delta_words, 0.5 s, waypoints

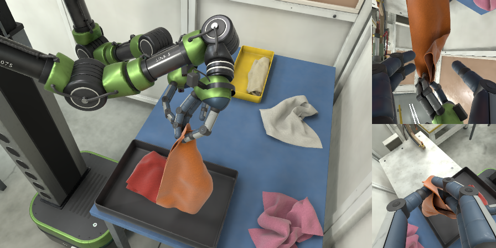R -4 518 419, -55 66 -50, -59 11 80, 0, tips 0 -8 145, 12 4 146, -12 5 148. L 4 578 530, 9 41 -91, 100 1 10, 60, tips 0 39 146, 12 -38 147, -12 -38 147. Base. Camera 892, 0 75 66, 100 0 0

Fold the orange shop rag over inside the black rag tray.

R right 0t500523487i500483491m500480489 L right 4 down 13 near 40 cw 1 open 1t500500500i500500500m500500500 B500500500
